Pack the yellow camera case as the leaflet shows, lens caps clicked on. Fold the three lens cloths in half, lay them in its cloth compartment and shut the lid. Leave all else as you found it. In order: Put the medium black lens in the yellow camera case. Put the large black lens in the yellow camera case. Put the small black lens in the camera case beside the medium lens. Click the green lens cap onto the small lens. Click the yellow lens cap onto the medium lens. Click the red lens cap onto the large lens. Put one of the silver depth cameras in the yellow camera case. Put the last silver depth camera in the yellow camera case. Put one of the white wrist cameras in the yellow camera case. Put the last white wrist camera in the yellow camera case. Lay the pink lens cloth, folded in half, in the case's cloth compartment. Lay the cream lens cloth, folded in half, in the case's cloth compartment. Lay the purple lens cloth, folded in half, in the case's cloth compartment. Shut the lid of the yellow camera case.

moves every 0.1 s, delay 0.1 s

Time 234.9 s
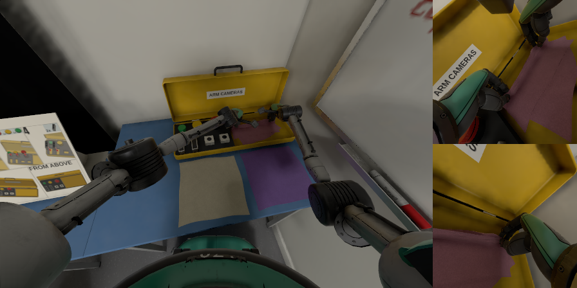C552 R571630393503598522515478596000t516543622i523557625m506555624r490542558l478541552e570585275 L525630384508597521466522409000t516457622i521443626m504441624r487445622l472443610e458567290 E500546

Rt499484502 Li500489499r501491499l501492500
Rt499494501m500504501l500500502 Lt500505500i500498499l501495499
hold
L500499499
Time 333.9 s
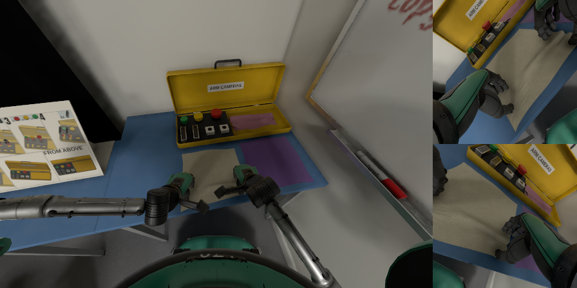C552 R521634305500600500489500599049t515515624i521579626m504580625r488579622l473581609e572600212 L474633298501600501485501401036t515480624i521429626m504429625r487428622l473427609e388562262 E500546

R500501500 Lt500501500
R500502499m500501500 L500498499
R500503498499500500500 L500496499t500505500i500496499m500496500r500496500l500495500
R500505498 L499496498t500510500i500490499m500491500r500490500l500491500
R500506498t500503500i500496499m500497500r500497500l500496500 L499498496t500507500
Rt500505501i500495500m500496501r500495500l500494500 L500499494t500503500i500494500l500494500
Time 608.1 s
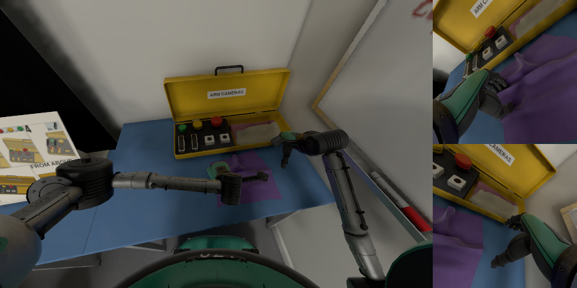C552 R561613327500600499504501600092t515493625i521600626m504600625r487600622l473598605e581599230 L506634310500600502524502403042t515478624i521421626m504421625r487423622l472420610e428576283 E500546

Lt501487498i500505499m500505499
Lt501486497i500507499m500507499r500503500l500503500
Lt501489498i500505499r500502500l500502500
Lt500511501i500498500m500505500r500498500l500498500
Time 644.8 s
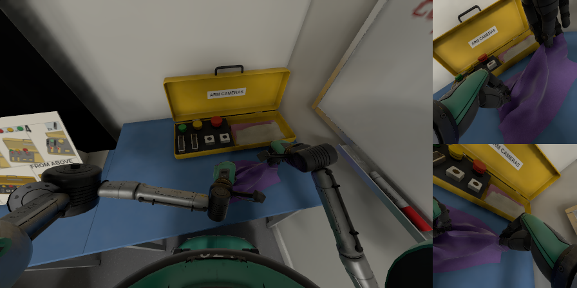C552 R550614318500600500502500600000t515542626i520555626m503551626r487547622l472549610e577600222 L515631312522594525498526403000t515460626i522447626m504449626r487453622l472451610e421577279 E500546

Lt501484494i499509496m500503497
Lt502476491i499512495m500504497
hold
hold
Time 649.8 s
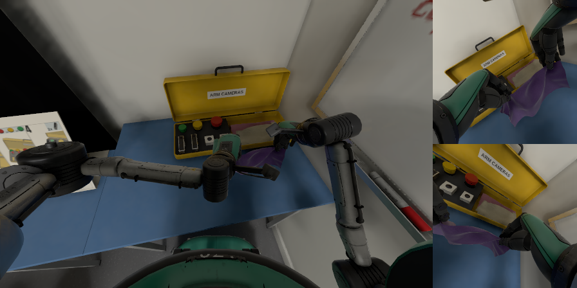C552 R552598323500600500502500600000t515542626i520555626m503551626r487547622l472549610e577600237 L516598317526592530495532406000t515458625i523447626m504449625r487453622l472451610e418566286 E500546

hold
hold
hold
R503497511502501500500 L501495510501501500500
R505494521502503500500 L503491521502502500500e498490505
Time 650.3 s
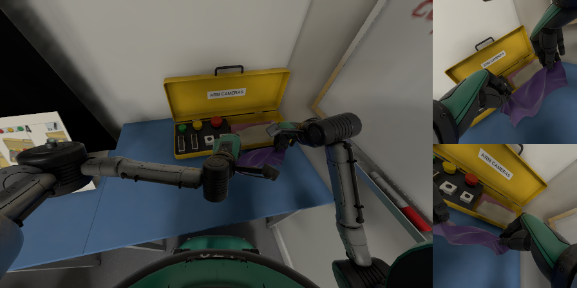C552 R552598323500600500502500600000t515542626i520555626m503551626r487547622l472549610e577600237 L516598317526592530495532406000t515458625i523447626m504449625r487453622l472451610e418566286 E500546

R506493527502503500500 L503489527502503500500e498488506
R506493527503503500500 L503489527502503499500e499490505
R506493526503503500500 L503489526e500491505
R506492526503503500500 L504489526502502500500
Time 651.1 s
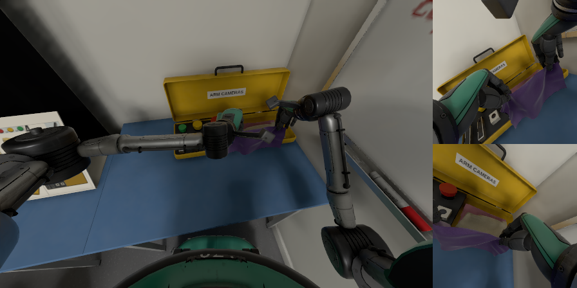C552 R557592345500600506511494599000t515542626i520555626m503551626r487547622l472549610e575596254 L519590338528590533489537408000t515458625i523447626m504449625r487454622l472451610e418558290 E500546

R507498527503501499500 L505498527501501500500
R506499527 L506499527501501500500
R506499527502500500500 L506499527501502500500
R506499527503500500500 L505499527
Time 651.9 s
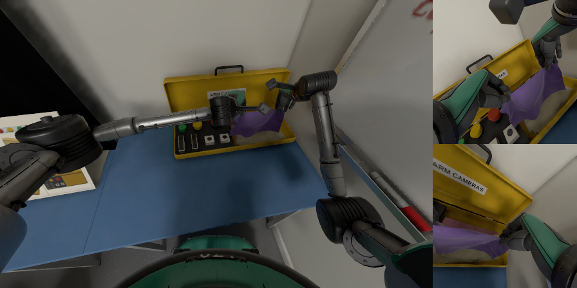C552 R562592368501599512513488599000t515542626i520555626m503551626r487547622l472549610e574590267 L524589361530589534485540409000t515458625i523447626m504449625r487454622l472451610e425555294 E500546

R507502525 L505502525501501499500e512498504
R506503525503500500500 L506502524501501499500
R506504524503500500500 L505505523501501500500
R506504524 L505504524502501500500
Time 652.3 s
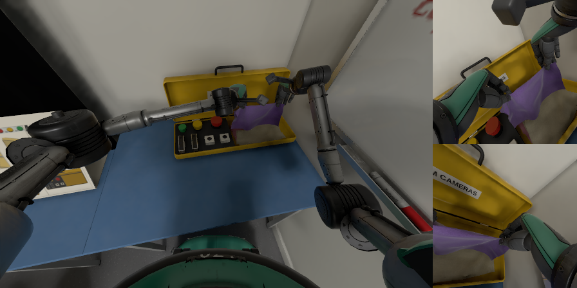C552 R565593379501599514512486598000t515542626i520554626m503551626r487547622l472549610e573585273 L526589372531588534483541410000t515457625i523447626m504449625r487454622l472451610e431553296 E500546

R505505524502500499500 L505505523
R505505524503499500500 L505504523
R505505524503499500500 L504504523501501499500
R506505524 L505504523502501499500e519496502
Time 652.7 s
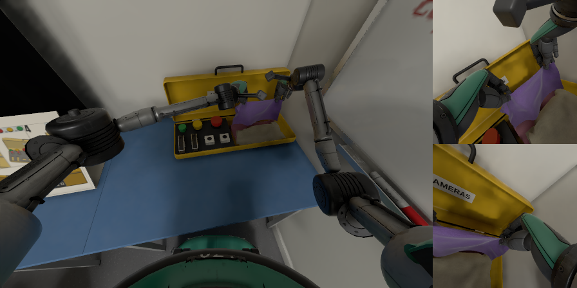C552 R567595390502599517512483598000t515542626i520554626m503551626r487547622l472549610e572581279 L528592382532588535482542411000t515457625i523447626m504449625r487454622l472451610e438553297 E500546

R505505524502500499500 L505505523
R505505522503500499500 L505504522501501500500
R503503513 L503504514
R502501505 L501501505501500500500
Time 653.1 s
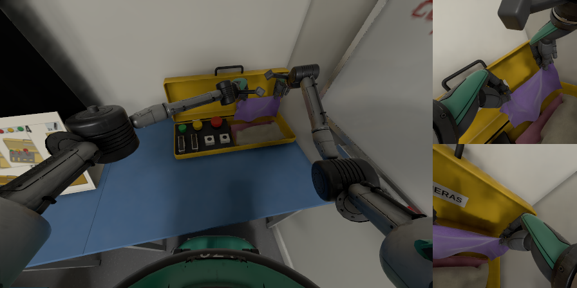C552 R570598400502598520511480597000t515542626i520554626m503551626r487547622l472549610e571575285 L530594392533587536481543412000t515457625i523447626m504449625r487454622l472451610e447552298 E500546

R500499500
hold
hold
hold
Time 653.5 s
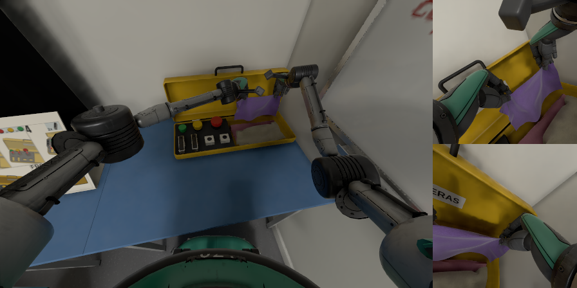C552 R570598401502598521511479597000t515542626i520554626m503551626r487547622l472549610e571574285 L531594393533587537481544412000t515457625i523447626m504449625r487454622l472451610e448552298 E500546

hold
hold
hold
hold
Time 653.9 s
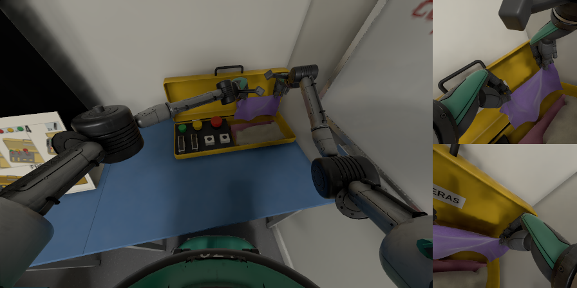C552 R570598401502598521511479597000t515542626i520554626m503551626r487547622l472549610e570574285 L531595393533587537481544412000t515457625i523447626m504449625r487454622l472451610e448552298 E500546

hold
hold
hold
hold
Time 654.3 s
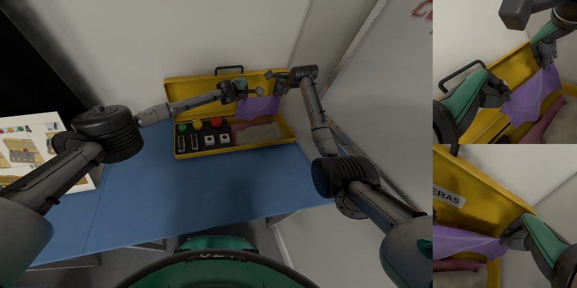C552 R570598401502598521511479597000t515542626i520554626m503551626r487547622l472549610e570574285 L531595393533587537481544412000t515457625i523447626m504449625r487454622l472451610e448552298 E500546

hold
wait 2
R500506501 L500503500
R500512502 L500508500
R499516502 L500510500
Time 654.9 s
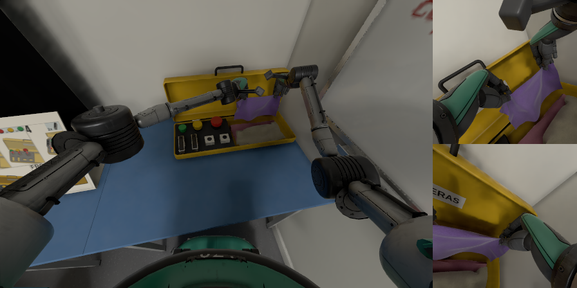C552 R570599401502598521511479597000t515542626i520554626m503551626r487547622l472549610e570574285 L531595393533587537481544412000t515457625i523447626m504449625r487454622l472451610e448552298 E500546

R499515502 L499510501
R500513500 L499509500
R500511499 L500508498
R501509497 L501506495
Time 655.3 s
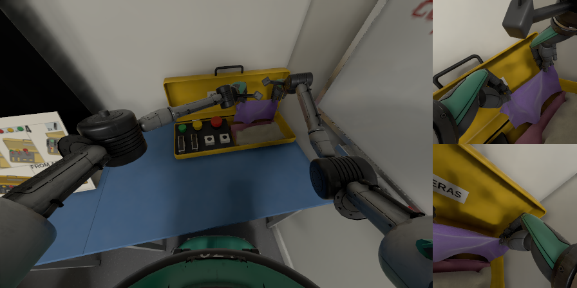C552 R570605402502598521511479597000t515542626i520554626m503551626r487547622l472549610e570575285 L530599394533587537481544412000t515457625i523447626m504449625r487454622l472451610e449554297 E500546

R501506495500499500500 L501505493499500500500
R502504493 L502503492
R501503491 L502503491499500500500
R501502491499499500500 L501503490499500501500
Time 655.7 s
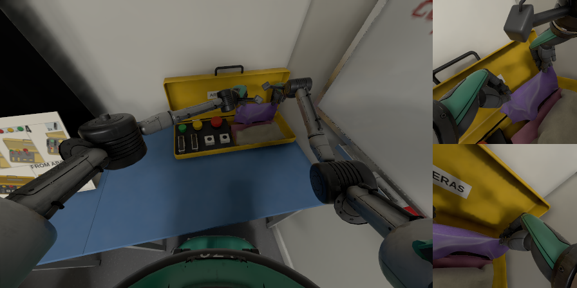C552 R570608400502598521510479597000t515542626i520554626m503551626r487547622l472549610e570577283 L531602391533587536481543412000t515457625i523447626m504449625r487454622l472451610e449556296 E500546

R501502491 L501503490498500501500
R502502491 L502503490
R502504491 L502504490499500500500e495501500
R502504491499500501500 L502505490499500500500
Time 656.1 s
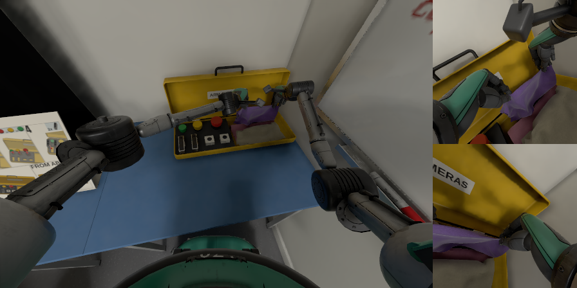C552 R571609396502598520509480598000t515542626i520554626m503551626r487547622l472549610e572580280 L532603387532588534481541411000t515457625i523447626m504449625r487454622l472451610e447557296 E500546

R501505491 L502506490498499501500
R501506491499500500500 L502507490
R501507491 L502508490499499501500
R501507491499500500500 L502508490499499501500
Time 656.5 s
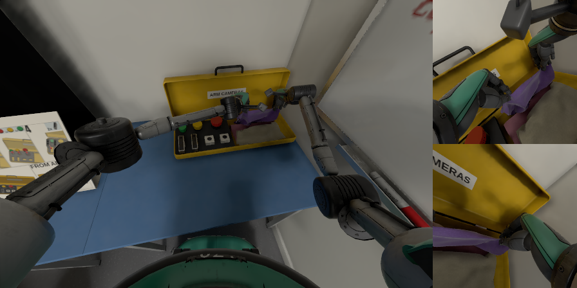C552 R571612392501598519510481598000t515542626i520554626m503551626r487547622l472549610e573583276 L533606382531589533482539410000t515457625i523447626m504449625r487454622l472451610e445559295 E500546

R501505492 L502508490498499501500
R501503495499500500500 L501505494
R500501498
hold
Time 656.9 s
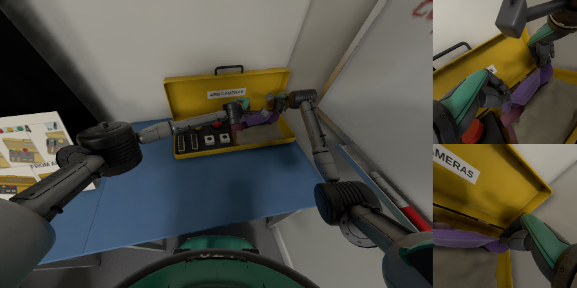C552 R572614389501598518510482598000t515542626i520554626m503551626r487547622l472549610e573585274 L533609379530590531482538409000t515457625i523447626m504449625r487454622l472451610e445560295 E500546

L500499500
hold
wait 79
R501503495 L501504495
R501506491501501500500 L501508490500500501500
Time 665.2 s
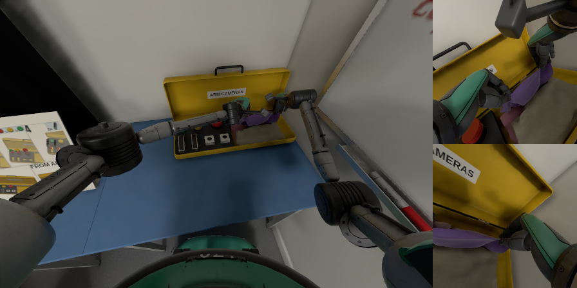C552 R572614389501598517510483598000t515542626i520554626m503551626r487547622l472549610e573585274 L533609379529590531482538409000t515457625i523447626m504449625r487454622l472451610e445560295 E500546

R501508489 L501511488
R501507489502501500500 L501511489
R501508489 L501511489499499501500
R501509489501501500500 L501510489
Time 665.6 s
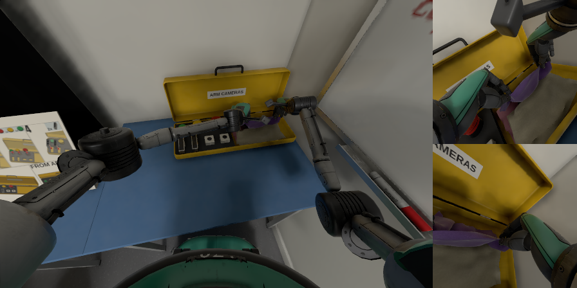C552 R572617385502598519511481598000t515542626i520554626m503551626r487547622l472549610e574588270 L534614374529591531482537409000t515457625i523447626m504449625r487454622l472451610e445563293 E500546

R501508490501502500500 L502510489
R501508491 L502510489e499503498
R502508491501501499500 L502510490499500501500
R503508491502501499500 L502510492
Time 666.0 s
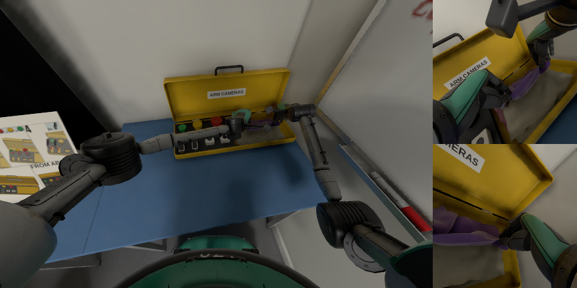C552 R573621381502598520513479597000t515542626i520554626m503551626r487547622l472549610e574591265 L535618370528591531482536409000t515457625i523447626m504449625r487454622l472451610e444565292 E500546

R503508492 L504511492498500501500
R503508493501501500500 L504510492
R503507494502501500500 L504509493499500501500
R504507494 L504509494499500502500
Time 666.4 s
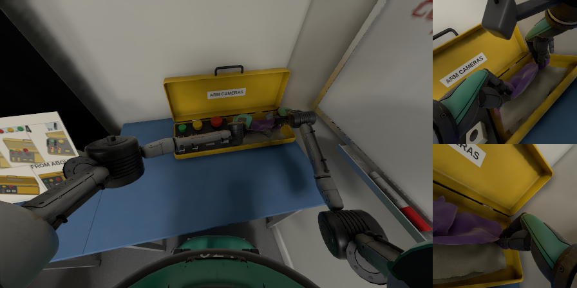C552 R574624378503597523514477596000t515542626i520554626m503551626r487547622l472549610e575594260 L536623366526592529482534408000t515457625i523447626m504449625r487454622l472451610e445567291 E500546

R505506494501501500500 L505508495499499502500
R505505495501501500500 L505506496499499501500
R505505497502501500500 L506506497499500501500t502480492
R505505497 L505505498499500501500
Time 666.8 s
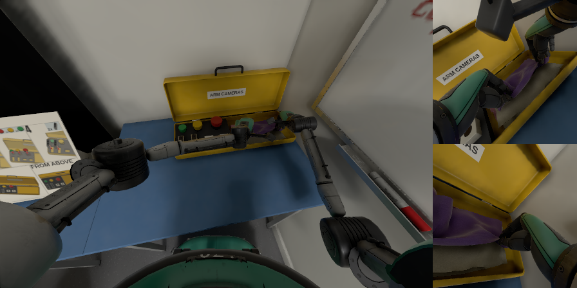C552 R576627376503597525515475596000t515542626i520554626m503551626r487547622l472549610e575595257 L538626365524593528482532407000t515457625i523447626m504449625r487454622l472451610e448568290 E500546

hold
L501500499
hold
hold
R500500497t503529488i500483494m501491496 L501500499499500500500t502476489i497516494m501507497
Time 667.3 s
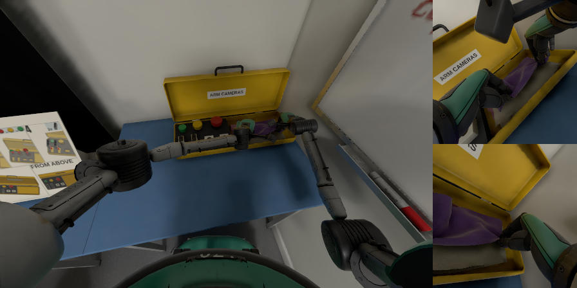C552 R577628375504597526516474595000t515542626i520554626m503551626r487547622l472549610e576595255 L539627364523593527482531407000t515457625i523447626m504449625r487454622l472451610e450569290 E500546

R501500493t505542478i499476489m502488493 L501500498498500501500t505464480i496523490m501510495
R501500491t506547473i498473487m502486492 L501499497498500501500t506459474i495525487m501512493
R501500492m501487492 L500499496498500501500t506459475r500499500l500499500
R501498494t502533483i497482491m499493494r500504500l500504500 L500498497t505471484i497516492m501505496r500495500l499495500
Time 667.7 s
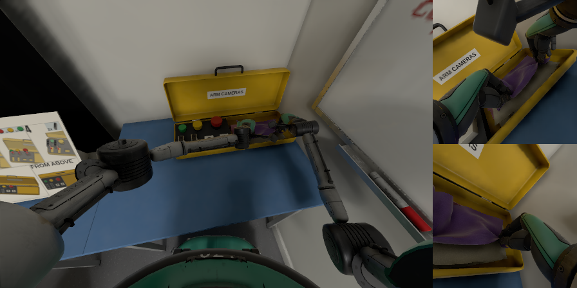C552 R577628373504597526516474595000t517544625i522555627m505551626r487547622l472549610e576596253 L539627363523594525481529406000t514457624i522448626m503450625r487454622l472451610e451568290 E500546

R501497496t499506495i499497497m500506498r499514501l499512501 L499498498499500500500t502495496i499500498m500494499r500487500l498486501
R501497497t499486499i500508499m499512499r500516500l499518501 L500497498t500513500i498487500m500487500r500484500l500483500
R500497498t500482499i503508498m501514500r501511500l500513500 L500497498t499517501i495486500m501486501r501489500
R500497498t499480500i501508499m501513501r501507499 L501497498t500520502i497488499m501489501r500492500l502494499
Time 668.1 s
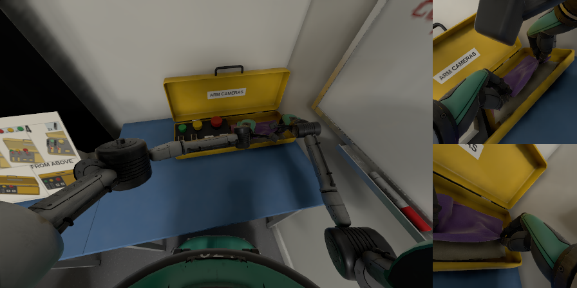C552 R578627371504597526516474595000t516544624i520559626m504555624r487558622l471560610e577597252 L539627362522595523481528406000t515456622i524444626m504444624r487443622l471440610e450568290 E500546

R500496497t499491501i501505500m500506501l501503499 L500498498t500509500i498496499m500496500l501497499
R501497497t500498500i500501500m500501500r500503500 L500498498t500502500i499500500
R501496497i500499500m500498500 L499497498t500498500m500501500
R500493498499500500500t500502500 L498493498500500501500m500501500
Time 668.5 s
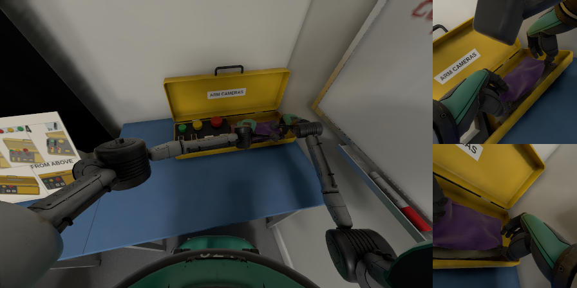C552 R578626370504597526516474595025t515527624i521566625m504567625r488565621l472567609e577597251 L539626361522595523481528406024t515473624i520434625m504434625r487435622l473433609e449568291 E500546

R499489499498500500500m500499500 L498489499499501501500
R499487499498500500500 L497488499499501502500e495490506
R499487499498500500500 L497488499498501502500
R499487499498500500500 L497487499498501502500
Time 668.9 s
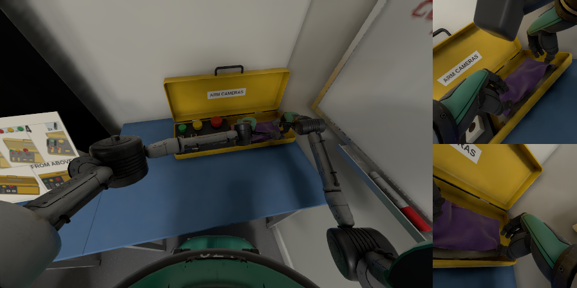C552 R578622369504597523516476596021t515529624i521565625m504565625r488565622l472568609e578596252 L538621361521595522480527406022t515471624i521435625m504435625r487435622l473432609e447565293 E500546

R499487499497500501500 L497486499499502502500
R498484499496500501500 L494484500499502503500
R496479501496500501500 L491482501498502503500
R495477502495500501500 L489480502497503504500
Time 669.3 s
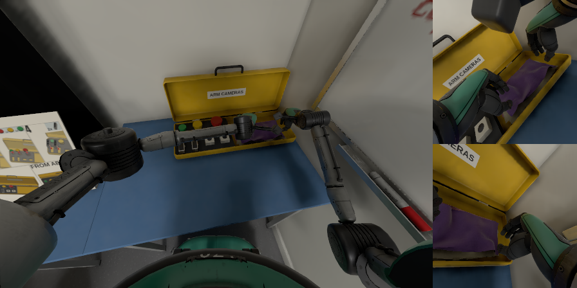C552 R577616369503598520516480597021t515529624i521565625m504565625r488565622l472568609e579595254 L537616360518596520477524406022t515471624i521435625m504435625r487435622l473432609e445562294 E500546

R494478502495500501500 L489480502497503504500
R494478501495500500500 L489480502497502504500
R495479501496500500500 L490482501498502504500e492485505
R498486501497500501500 L494487501
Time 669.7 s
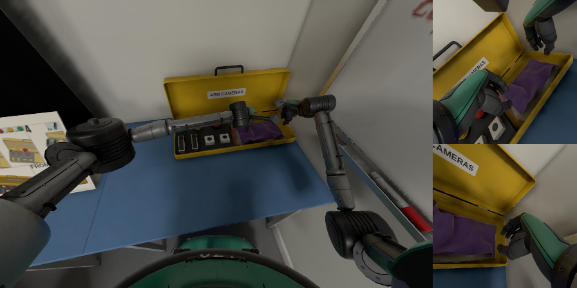C552 R575607369502599513516487598021t515529624i521565625m504565625r488565622l472568609e579592260 L532608361514598516473519406022t515471624i521435625m504435625r487435622l473432609e441557296 E500546

R499495500 L498495500499501501500
hold
hold
L501506506500502500500t500497500i500503500m500502500r500503500l500502500
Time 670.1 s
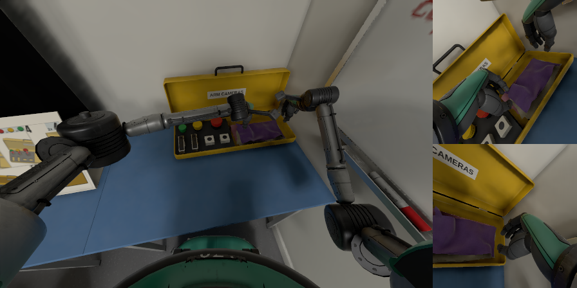C552 R574604369501599510516490598021t515529624i521565625m504565625r488565622l472568609e578591263 L530605361512598515471517406022t515471624i521435625m504435625r487435622l473432609e440555297 E500546

L501513512500505500500t500495500i500505500m500505500r500505500l500504500
L501517514499506500500
L501516514500506500500t501491498i500505499m500502500l500503500
L501515514500506500500t500499500i500501500m500501500
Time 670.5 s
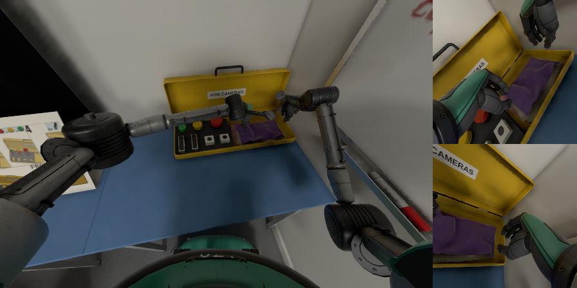C552 R574604369501599510516490598021t515529624i521565625m504565625r488565622l472568609e578591263 L531610365512598513466517408014t515468624i521439626m504439625r487439622l473436609e442556296 E500546

L502515514500506500500
L502515515500506500500
L501516514500505500500
L500515510499503500500
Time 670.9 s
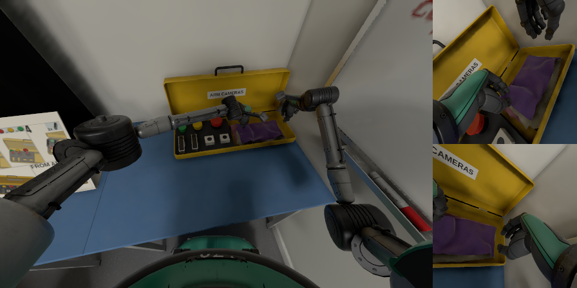C552 R574604369501599510516490598021t515529624i521565625m504565625r488565622l472568609e578591263 L531617372513598511457516411011t515466624i521440626m504439625r487440622l473437609e448557296 E500546

L500513505
L500512503
L500513503500500500500
L500514503
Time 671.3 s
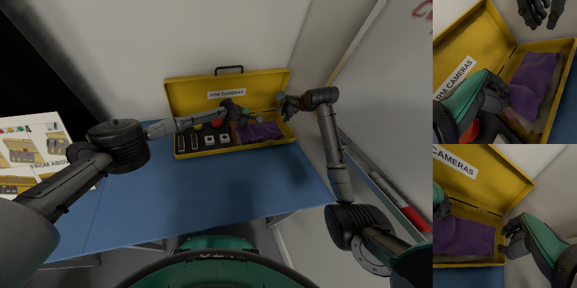C552 R574604369501599510516490598021t515529624i521565625m504565625r488565622l472568609e578591263 L531622374513599510455515412011t515466624i521440626m504440625r487440622l473437609e451559295 E500546

L500513503
L499510502500500500500
L498507501
L498506499
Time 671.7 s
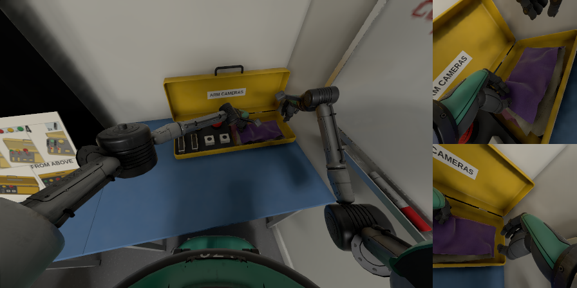C552 R574604369501599510516490598021t515529624i521565625m504565625r488565622l472568609e578591263 L531628376513599510455515412011t515466624i521440626m504440625r487440622l473437609e455560294 E500546

L498506499
L496504499
L494501499e494497503
L493500499e491497503
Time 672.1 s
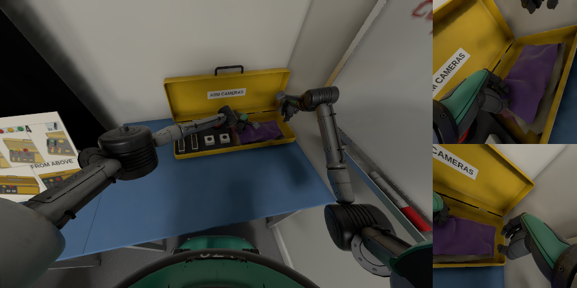C552 R574604369501599510516490598021t515529624i521565625m504565625r488565622l472568609e578591263 L530630375513599510455515412011t515466624i521440626m504440625r487440622l473437609e455561293 E500546

L493499499
L492500499
L493499499
L492500499
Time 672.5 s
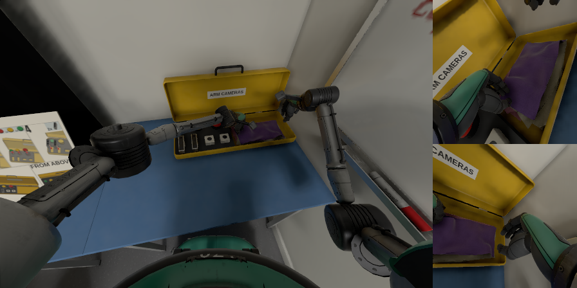C552 R574604369501599510516490598021t515529624i521565625m504565625r488565622l472568609e578591263 L527630375513599510455515412011t515466624i521440626m504440625r487440622l473437609e451561294 E500546

L493500499
L493500499
L493498498
L494492497
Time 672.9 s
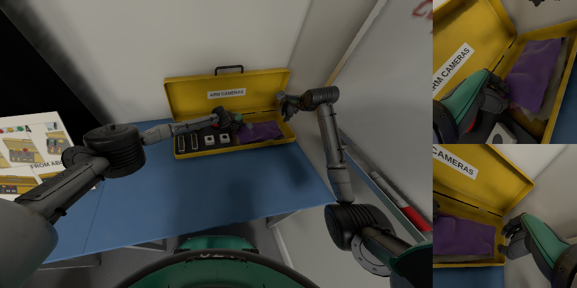C552 R574604369501599510516490598021t515529624i521565625m504565625r488565622l472568609e578591263 L524630375513599510455515412011t515466624i521440626m504440625r487440622l473437609e447561294 E500546

L495484496
L498478493500499500500
L499475490500497501500
L500475488499497501500
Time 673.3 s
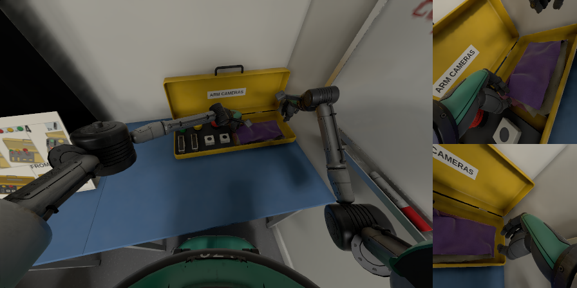C552 R574604369501599510516490598021t515529624i521565625m504565625r488565622l472568609e578591263 L522624373513599510455515412011t515466624i521440626m504440625r487440622l473437609e441559295 E500546

L501475488499497500500
L501474489500497500500
L501475490500497500500e491489503
L500485493
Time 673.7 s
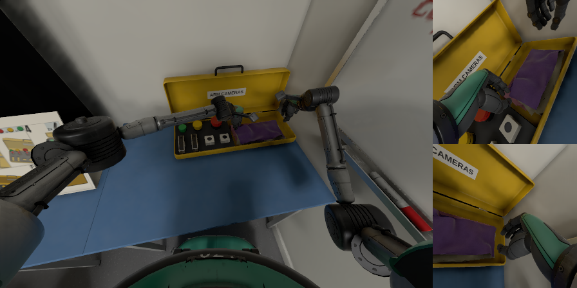C552 R574604369501599510516490598021t515529624i521565625m504565625r488565622l472568609e578591263 L523614368512599511460515410011t515466624i521440626m504440625r487440622l473437609e436557296 E500546

L500495497
hold
hold
R493489502504499499500t500499500i500501500m500501500r500501500 L492497489500499501500
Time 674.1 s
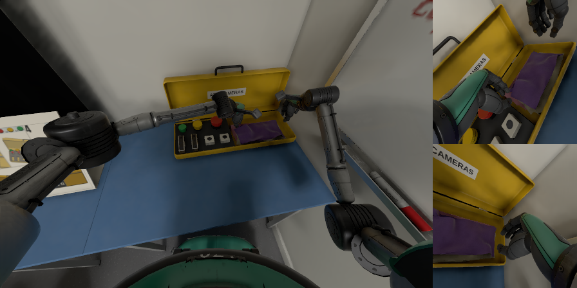C552 R574604369501599510516490598021t515529624i521565625m504565625r488565622l472568609e578591263 L523610366512599510461514409011t515466624i521440626m504440625r487440622l473437609e435554296 E500546

R486479505508497499500 L483495478
R482474505510496499500 L479494473501499501500
R481474505510496499500 L479494473501499501500
R482475505509497499500 L480495474500499501500
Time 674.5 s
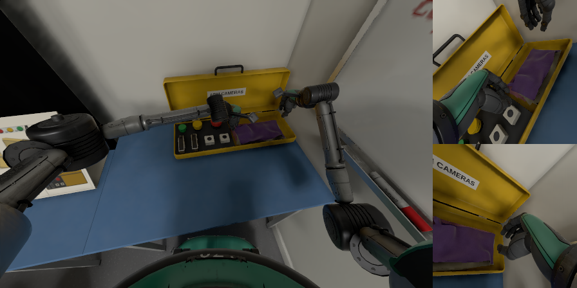C552 R570597371502598519513481597023t515528624i521566625m504566625r488566622l472568609e577591263 L517608359511599511462515409011t515466624i521440626m504440625r487440622l473437609e427555294 E500546

R483475506509497499500 L480495474500499501500
R482475507510497499500 L480496473500499501500e476496491
R480475507510496499500 L479497473500498502500
R478476507510496499500 L479499473499498502500
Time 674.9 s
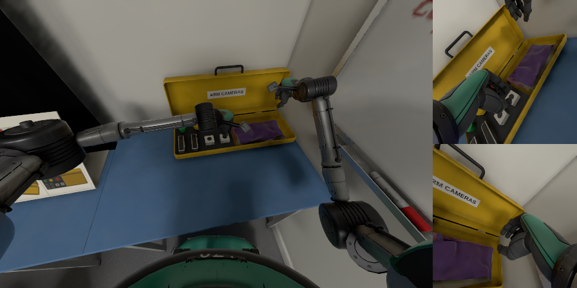C552 R562586374502594533508467594023t515528624i521566625m504566625r488566622l472568609e575591264 L509606348510599513464515408011t515466624i521440626m504440625r487440622l473437609e416555290 E500546

R477476508511496499500 L480500473499498501500
R476477509511496500500 L480501473500497501500
R476477510511496500500 L479502474500497502500
R474477510511496500500 L479504474500497502500
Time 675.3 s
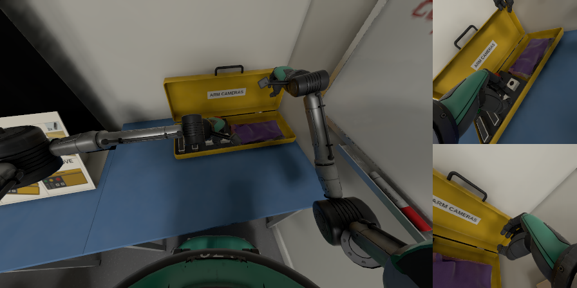C552 R552576379501588547502453588023t515528624i521566625m504566625r488566622l472568609e572591267 L500606337508599513467515407011t515466624i521440626m504440625r487440622l473437609e407555285 E500546

R474478510511496500500e496497507 L480504474500497501500
R475479510511496500500e501495508 L481504475500497501500
R476482511510496500500e501495507 L481505476500497502500
R477485512509496501500 L482505478500497501500
